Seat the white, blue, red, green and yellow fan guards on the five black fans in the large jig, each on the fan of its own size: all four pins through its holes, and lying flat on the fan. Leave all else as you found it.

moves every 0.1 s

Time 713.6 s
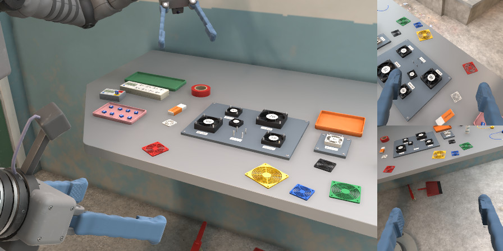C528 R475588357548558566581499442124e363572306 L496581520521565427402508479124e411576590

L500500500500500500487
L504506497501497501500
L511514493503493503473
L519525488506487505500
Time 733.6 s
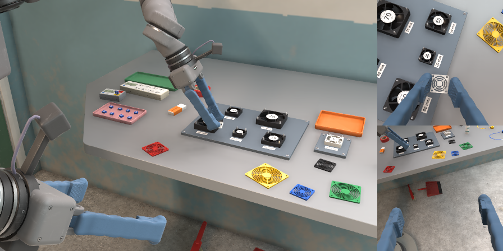C528 R475588357548558566581499442124e363572306 L515621482548587485470500405029e455530562

L535501509499522500500
L533505509500516499500
L529509509500510499500
L519510506
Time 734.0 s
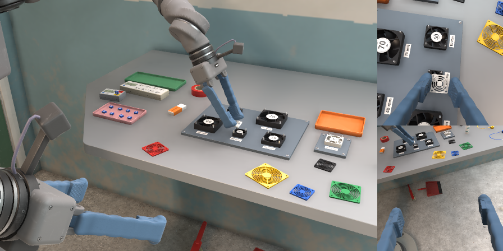C528 R475588357548558566581499442124e363572306 L526623485543587475451500413029e454532564

L510508503
hold
hold
hold
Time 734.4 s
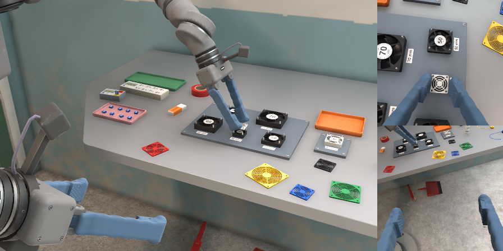C528 R475588357548558566581499442124e363572306 L529625486543586475450500414029e455533563

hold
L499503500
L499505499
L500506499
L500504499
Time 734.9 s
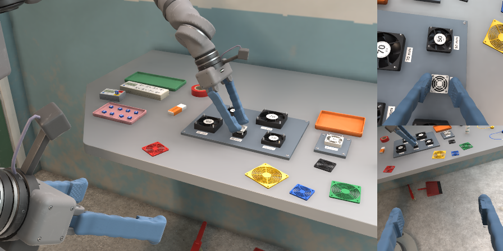C528 R475588357548558566581499442124e363572306 L529626486543587475450500414029e455534563

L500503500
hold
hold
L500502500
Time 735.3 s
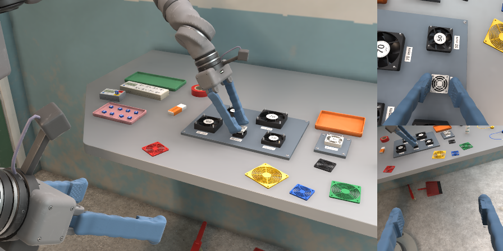C528 R475588357548558566581499442124e363572306 L528627486543586475450500414029e455534563

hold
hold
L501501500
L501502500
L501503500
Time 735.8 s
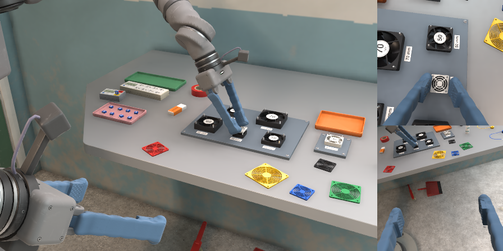C528 R475588357548558566581499442124e363572306 L529627486543587475450500414029e455535563

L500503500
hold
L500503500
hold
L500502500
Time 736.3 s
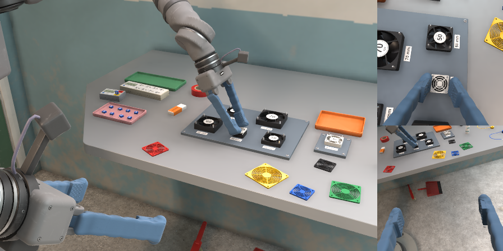C528 R475588357548558566581499442124e363572306 L529628486543586475449500414029e455535563

hold
hold
L500502500500500500510
hold
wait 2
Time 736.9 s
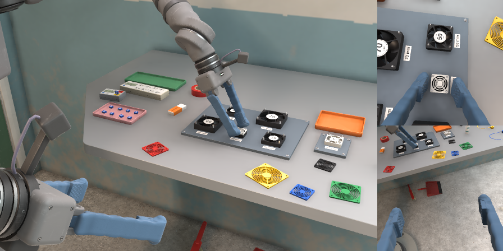C528 R475588357548558566581499442124e363572306 L529628486543586475449500414039e455535563

hold
hold
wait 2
L500488500e499491500
L501478497500499501504e499485498
